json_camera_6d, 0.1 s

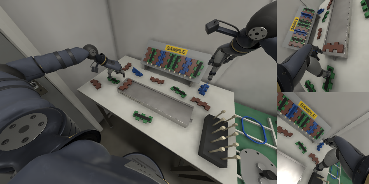R 319 -99 410, 0 65 76, 48 -67 57, 96, tips 15 -12 123, 21 106 124, 4 106 125, -13 107 122, -28 104 102. L -146 -107 652, -3 50 86, -99 12 -10, 52, tips 15 -1 125, 15 -92 126, 6 -44 74, -9 -40 66, -22 -39 59. Base. Head 29 50. Camera 522, 0 -65 -76
{"right": {"position": [0.319, -0.099, 0.410], "rotation": [-0.879, -0.365, 0.308, 0.477, -0.671, 0.568], "gripper": 0.096, "thumb": [0.015, -0.012, 0.123], "index": [0.021, 0.106, 0.124], "middle": [0.004, 0.106, 0.125], "ring": [-0.013, 0.107, 0.122], "little": [-0.028, 0.104, 0.102]}, "left": {"position": [-0.146, -0.107, 0.652], "rotation": [0.155, 0.855, -0.495, -0.988, 0.119, -0.103], "gripper": 0.052, "thumb": [0.015, -0.001, 0.125], "index": [0.015, -0.092, 0.126], "middle": [0.006, -0.044, 0.074], "ring": [-0.009, -0.040, 0.066], "little": [-0.022, -0.039, 0.059]}, "base": [0.000, 0.000, 0.000], "head": [0.498, 0.868]}

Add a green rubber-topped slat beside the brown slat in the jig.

{"right": {"position": [0.319, -0.099, 0.410], "rotation": [-0.879, -0.364, 0.309, 0.477, -0.671, 0.568], "gripper": 0.096, "thumb": [0.015, -0.012, 0.123], "index": [0.021, 0.106, 0.124], "middle": [0.004, 0.106, 0.125], "ring": [-0.013, 0.107, 0.122], "little": [-0.028, 0.104, 0.102]}, "left": {"position": [-0.174, -0.115, 0.668], "rotation": [-0.145, 0.861, -0.488, -0.989, -0.113, 0.094], "gripper": 0.052, "thumb": [0.015, -0.001, 0.125], "index": [0.015, -0.092, 0.126], "middle": [0.006, -0.043, 0.074], "ring": [-0.009, -0.040, 0.065], "little": [-0.021, -0.039, 0.059]}, "base": [0.000, 0.000, 0.000], "head": [0.498, 0.868]}
